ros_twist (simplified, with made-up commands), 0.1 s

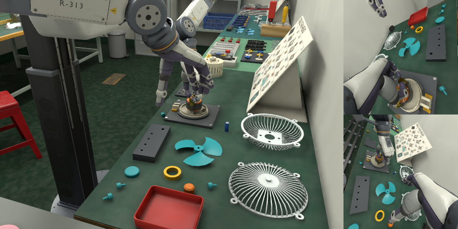R 458 -259 193, 0 -1 -100, 49 87 0, 96, tips 15 -12 123, 21 106 124, 4 106 125, -13 107 122, -28 104 102. L 432 -31 68, 2 3 -100, -69 72 0, 7, tips 19 -30 106, 18 -61 107, 7 -44 74, -10 -41 65, -21 -39 59. Base. Camera 628 -820 459, -28 83 -48, 95 32 0

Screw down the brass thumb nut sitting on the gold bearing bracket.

right_twist: {linear: {x: 0.000, y: 0.000, z: 0.000}, angular: {x: 0.00, y: 0.00, z: 0.00}}
right_gripper: {position: 0.096}
right_thumb: {thumb_x: 0.000, thumb_y: 0.000, thumb_z: 0.000}
right_index: {index_x: 0.000, index_y: 0.000, index_z: 0.000}
right_middle: {middle_x: 0.000, middle_y: 0.000, middle_z: 0.000}
right_ring: {ring_x: 0.000, ring_y: 0.000, ring_z: 0.000}
right_little: {little_x: 0.000, little_y: 0.000, little_z: 0.000}
left_twist: {linear: {x: 0.000, y: 0.000, z: 0.000}, angular: {x: 0.00, y: 0.00, z: 0.00}}
left_gripper: {position: 0.000}
left_thumb: {thumb_x: 0.000, thumb_y: 0.000, thumb_z: 0.000}
left_index: {index_x: 0.000, index_y: 0.000, index_z: 0.000}
left_middle: {middle_x: 0.000, middle_y: 0.000, middle_z: 0.000}
left_ring: {ring_x: 0.000, ring_y: 0.000, ring_z: 0.000}
left_little: {little_x: 0.000, little_y: 0.000, little_z: 0.000}
cmd_vel: {linear: {x: 0.000, y: 0.000}, angular: {z: 0.00}}
